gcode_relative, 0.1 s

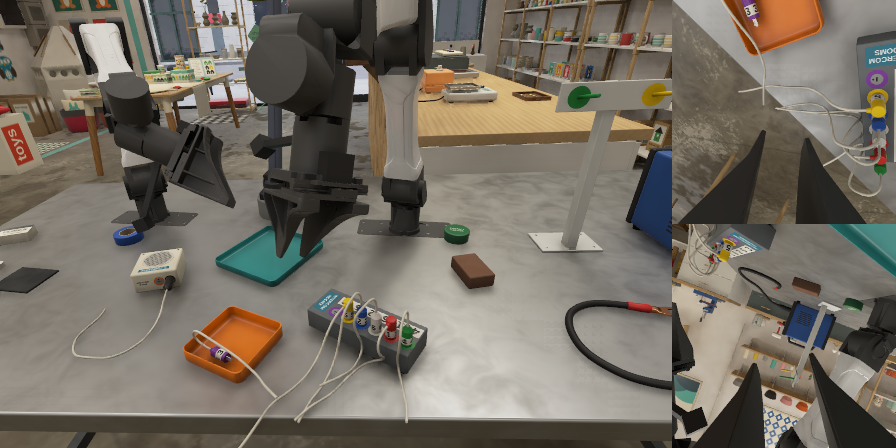R 280 14 954, 3 93 -37, -83 -18 -52, 36. L 427 167 964, 34 -10 -93, -57 77 -29, 27. Camera 787 292 1188, -87 -17 -46, -17 98 -4

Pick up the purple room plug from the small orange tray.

T1 G91 G1 X-1.0 Y-1.7 Z-1.1 A0.3 B-0.4 C0.3 S35.7
T2 G91 G1 X6.2 Y-19.5 Z-12.2 A2.2 B1.6 C6.9 S26.5
